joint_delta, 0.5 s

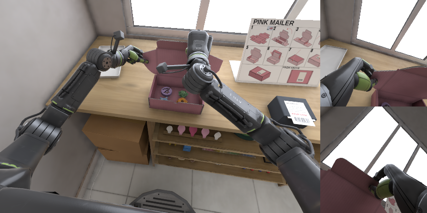R joints 52 16 -57 102 -26 -71 65, 628 -33 1059, 80 -1 -60, 60 -1 80, 0, tips 17 39 123, 21 51 125, 7 51 125, -10 43 56, -22 41 51. L joints 41 32 -30 86 49 -47 63, 653 154 958, 28 -77 -58, -94 -34 -1, 0, tips 13 -41 124, 24 -51 124, 3 -55 125, -10 -42 56, -22 -42 51. Torso joints 412. Base. Head 8 53. Camera 96 11 1373, 60 8 -80, 14 -99 0

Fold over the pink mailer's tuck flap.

R408511422393030580826501t499527487i498484493m497485491r500500500l500500500 L501498500496499500501500t506471486i497512494m502516491r499500500l500500500 B500500500 E500499
